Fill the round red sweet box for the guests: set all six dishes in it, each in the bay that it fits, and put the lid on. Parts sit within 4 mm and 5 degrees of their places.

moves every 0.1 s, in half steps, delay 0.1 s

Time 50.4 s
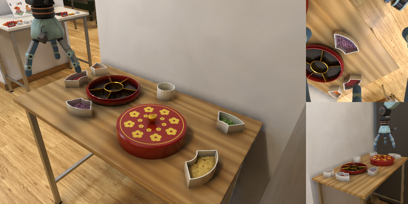C532 R423577425500600499404500528142t500418647i571541647m429541647e373465373

hold
B501499499
B504495495
B508489489
B512483484
B516478480
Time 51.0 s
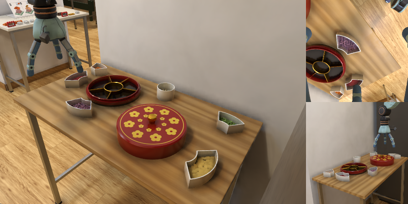C532 R426577425500600499404500529142t500418647i571541647m429541647e375465374

B519474476
B522470472
B524467469
B525465467
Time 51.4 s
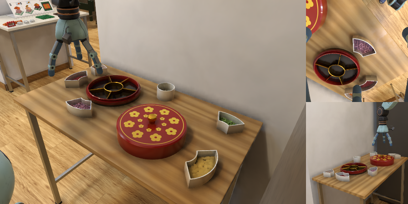C532 R446577424500600499407500537142t500418647i571541647m429541647e394465379

B526463466
B527462465
B527463466
B525465467
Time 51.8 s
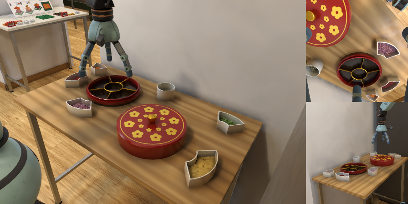C532 R468577422499600499411500545142t500418647i571541647m429541647e409465381

B524467469
B522469471
B519473474
B516478479
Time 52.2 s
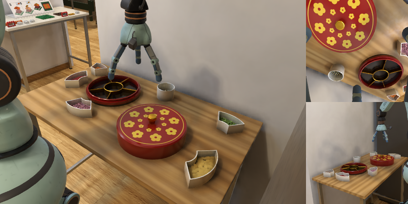C532 R491577418499600500416500554142t500418647i571541647m429541647e428466383

B513482483
B510487488
B506493493
hold
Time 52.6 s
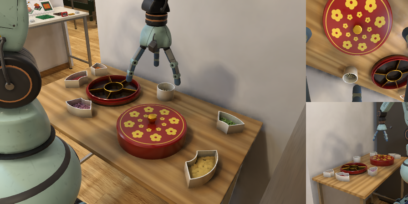C532 R504577414499600500419500558142t500418647i571541647m429541647e439466382

hold
hold
hold
hold
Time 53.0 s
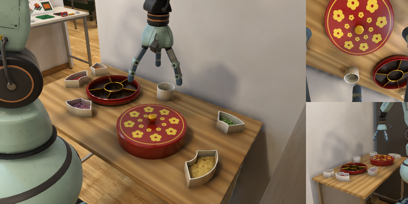C532 R504577414499600499419500559142t500418647i571541647m429541647e439466383

R516510503500510500500t500509500i492495500m508495500
R536522507500524500500t500512500i490494500m510494500
R567542512500546500500t500511500i490495500m510495500
R596558517500566500500t500508499i491495499m509495499
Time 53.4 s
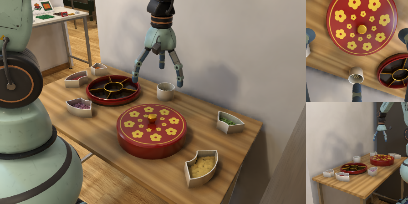C532 R508579415499600499424500565131t500426647i564537647m436537647e444467384

R614566521500578500500t500506500i491495500m509495500
R624568524499586498500t500505500i492495500m508495500
R628570523499588498500t500506500i496498500m504498500
R630572522501588497500t500507500i497498500m503498500
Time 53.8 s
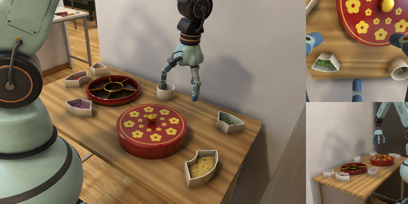C532 R531593419498600499470501595109t500435647i553531647m447531647e467478393

R628570523501588497500t500504501i490494500m510494500
R626570524501588497500t500501500i499499500m501499500
R619568522499582498500i498499500m502499500
R607564519499574496500t500501500i504502500m496502500
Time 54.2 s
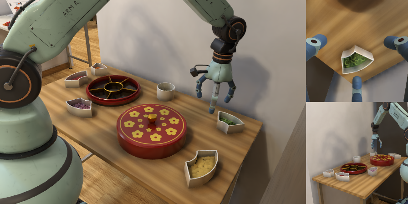C532 R561610425498600499543502590096t500441647i547527647m453527647e495505400

R579548516501554496500t500501500
R549528509501534497500
R523512505501516497500
R507504502
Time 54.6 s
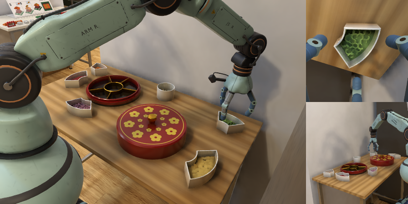C532 R576619428498600499570502571100t500441647i550529647m450529647e503518401

hold
hold
R497522503t500506500i496498500m504498500
R495542504
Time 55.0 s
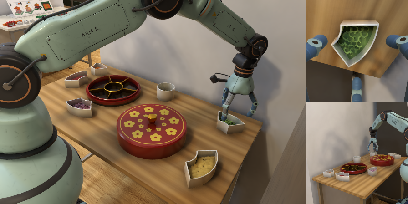C532 R577619428499600499572501569100t500441647i550529647m450529647e503519401

R497544503501500497500
R499534503i496498500m504498500
R498520501500500500500i496498500m504498500
R500506500t500496500i496498500m504498500
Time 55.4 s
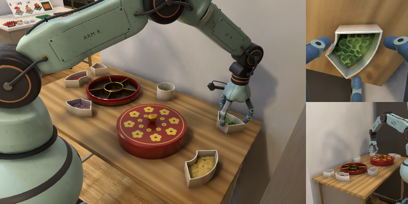C532 R576628429500600500572500569090t500447647i546527647m454527647e504523402

Ri496498500m504498500
Ri496498500m504498500
Ri496497500m504497500
Ri496497500m504497500
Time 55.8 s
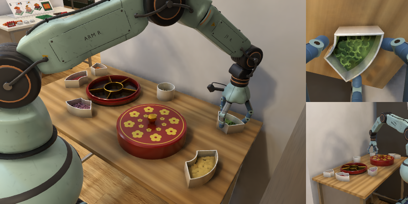C532 R576629429500600500572500569086t500444647i541524647m458524647e505523402

Ri496497500m504497500
Rt500503499i497498499m503499499
Rt500507500i494497499m506497499
Rt500509499i492496498m508496498
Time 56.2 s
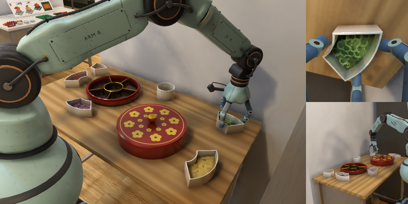C532 R576629429500600500572500569078t500445647i538521647m462522647e505523402

Rt500509499i490495498m510494498
Rt500509499i491494498
R498496501t500509500m508494499
R487474504500492500500m507494499
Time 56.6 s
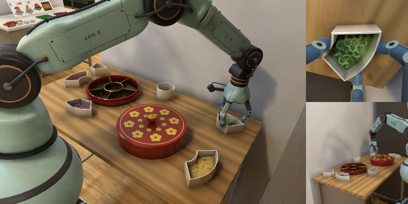C532 R576629428500600500572500569070t500449646i533521646m467521646e505523402

R472448509500480500500i494493499
R445426518500460500500t500509499
R420420526500444500500
R403442532500432500500m505493498
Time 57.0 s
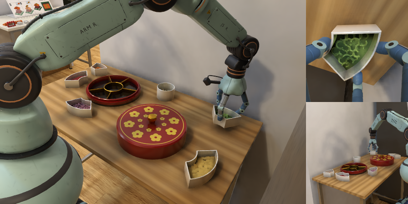C532 R567617431500600500555500583070t500449647i533520646m467521646e495507403

R394476535498424501500
R392496536498422501500
R394498535499424503500
R394498535499424503500i495493498
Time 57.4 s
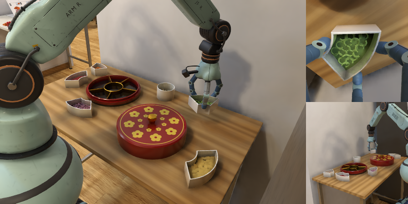C532 R547612438501600500509500600070t500448647i533520646m467520646e485496406

R394500535499424503500
R392500536501424502500
R392500536501424502500
R392500536500422500500
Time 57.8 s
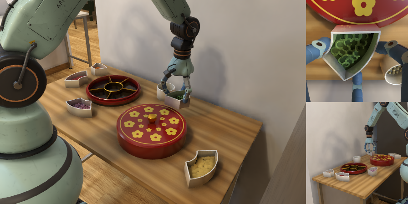C532 R524612445500600500454500589070t500448647i533520646m467520646e473488408

R394500535500424500500i496493499m504493499
R392498536499424503500
R392498536499424503500
R392500536501422502500
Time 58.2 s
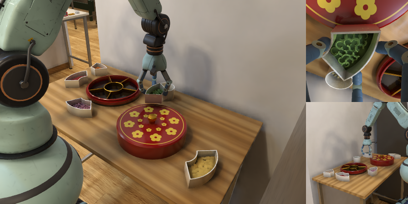C532 R500612453500600500412500548070t500448647i533519646m467520646e462483411

R392500536501422502500
R394498535501424502500
R394498535501426502500
R394500535501426502500
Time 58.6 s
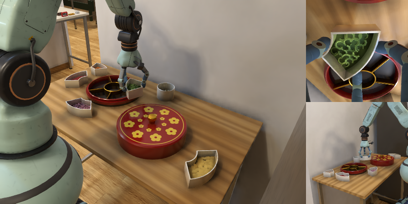C532 R474612461500600499401499484070t500448647i533519646m467520646e450479414

R394500537501424502500
R399500533501428502500
R411500530501436502500
R437498521503456501500
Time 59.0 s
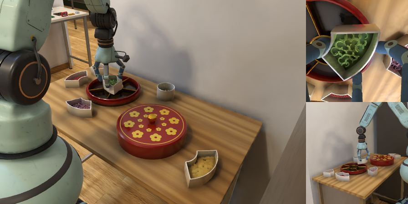C532 R454612468499600499421499439070t500448646i533519646m467520646e443479417

R462498513503474501500
R483500506501488502500
hold
hold
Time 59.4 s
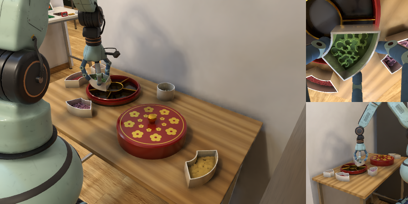C532 R444612471499600500437499422070t500448646i533519646m467520646e439479418

R500498500
hold
hold
R499504496499500498500
R496510493
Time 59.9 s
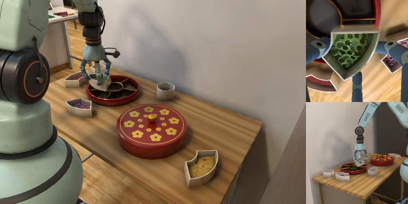C532 R444612471499600500437499422070t500448646i533519646m467520646e439479418

R496520493497498499500
R497528497
R500532500
R500534500
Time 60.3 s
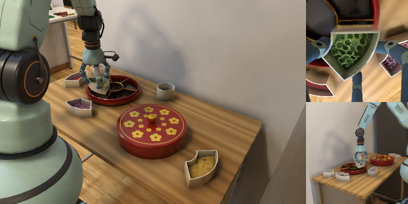C532 R443616470500600498438498422070t500448646i533519646m467520646e439481421

R499532498
R499528498
R500522500
R500516500
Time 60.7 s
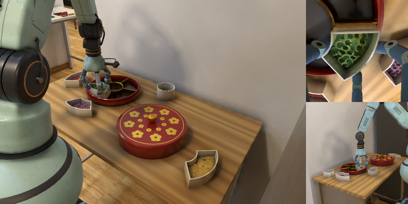C532 R443623469500600498438498422070t500448646i533519646m467520646e440485426

hold
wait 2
R500500500t500507500i498495499m503495499
Rt500502500i499498500m501498500
Rt500499500i501501500m499501500
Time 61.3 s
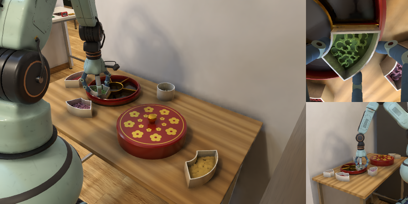C532 R443625469500600498438498422071t500447647i533520647m467520646e441486427

Rt500497500i503502500m497502500
Rt500495500i505502500m495502500
R500496500t500485500i519510500m481510500
R500480500t500490500i517509500m483509500
R499464496t500498500
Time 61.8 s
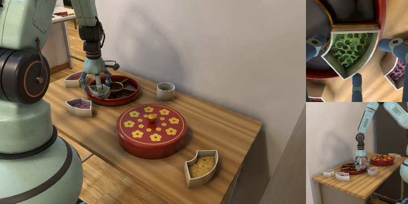C532 R443624469500600498438498422094t500437647i544525647m456526647e441486427

R491460484500496500500t500505500
R481466468500492500500m499501500
R468480443500484500500
R458496423500478500500
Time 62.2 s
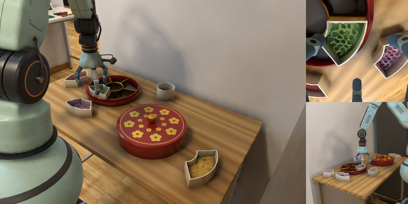C532 R440616464500600499441499419105t500439647i552530647m448530647e439480420

R453506416500478500500
R455512422500480500500
R467514444501484502500
R480512466501490502500
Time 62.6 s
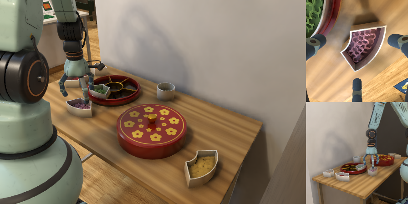C532 R431618447500600500455500411105t500439647i552530647m448530647e435475413

R492508484
hold
hold
hold
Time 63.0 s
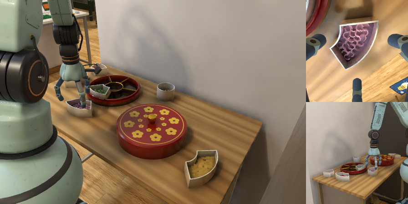C532 R429619444500600500458500409105t500439647i552530647m448530647e434475413

R500522500498498501500t500505500i495498500m504497500
R500542500
R501544502i495497500m504497500
R501534502t500502500i496497500m504497500
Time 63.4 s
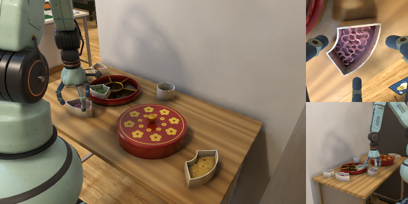C532 R429626444499600499458499409096t500444647i548528647m452528647e435480420

R500518500i496497500m504498500
Rt500497500i496497500m504498500
Ri495498500m504498500
Ri495498500m504498500
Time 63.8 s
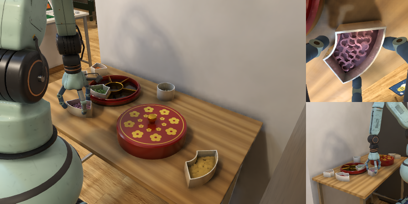C532 R429628444499600499458499409090t500443647i544525647m455526647e435481422

Ri496498500m504498500
Ri496497500m504498500
Ri501500500m504497500
Ri501500500m504497500
Rt500503500i499499500m501499500
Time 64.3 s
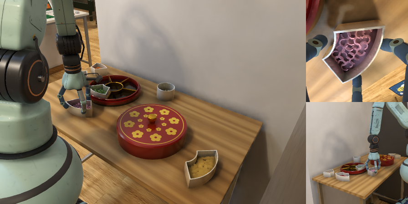C532 R429628444499600499458499409085t500442647i540523647m460523647e435481422

Rt500507500i494496499m505497499
Rt500510499i489494498m509495498
Rt500508499i490494498
Rt500509500i490494499m509495499
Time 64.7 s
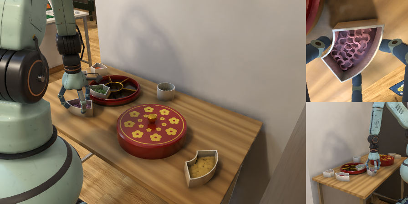C532 R429628444499600499458499409075t500448647i537521646m464521646e435481422

Rt500509500m508495499
R500496500t500510499i493494499
R504474505499508498500m506494499
R509448510499522498500t500509499i493493498
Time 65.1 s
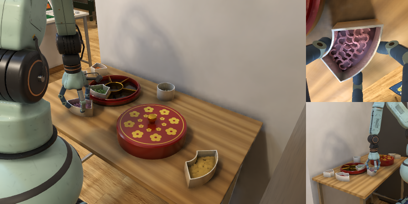C532 R429627444499600499458499409070t500449647i533521646m468520646e435481422

R518426515500540500500
R527420523500558500500
R532446532500570500500
R533480535500576500500i494492498m505493498
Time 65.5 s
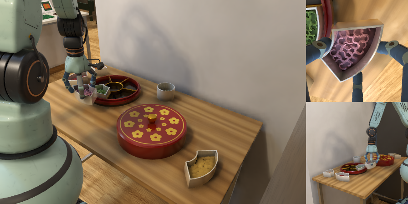C532 R435612450500600499424499435070t500449646i533521646m467520646e436473408

R533496537498578501500
R535498535499578498500
R535500535499578498500
R535500535499578498500
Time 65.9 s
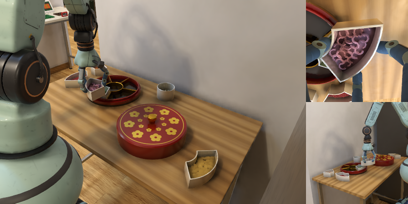C532 R441611457500600499402499481070t500449646i534520646m468520646e438474410

R535500535499578498500
R535498535502578499500m504493499
R535498535502578499500
R535498535499578498500
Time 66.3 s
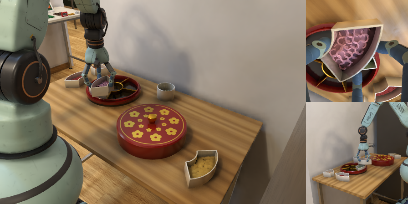C532 R449611464499600499408500539070t500449646i534520646m467519646e441477414

R535500535499578498500
R535500535502578499500i495492499
R535498535500578500500
R535498535500578500500
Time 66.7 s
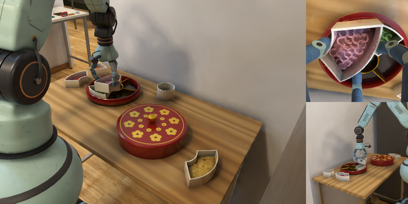C532 R456611472499600499445500584070t500448646i534520646m467519646e444480418

R535498535500580500500
R535498535502578499500
R534498533499578498500
R534500533499578498500
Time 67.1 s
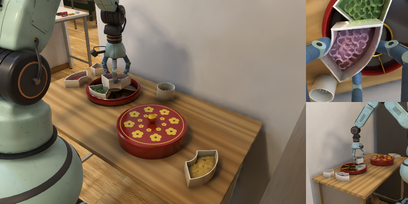C532 R464611480499600499502501600070t500448646i534520646m467519646e447484422

R535500535500578500500i496492498m503493498
R535498535502580499500
R535498535502580499500
R534498533500578500500
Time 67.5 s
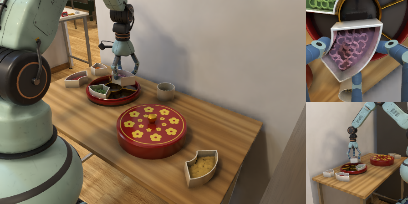C532 R471611487499600500558501582070t500448646i534519646m467519646e450489426

R532500532500574500500
R528500529500564500500
R521498520500548500500
R513498513500530500500
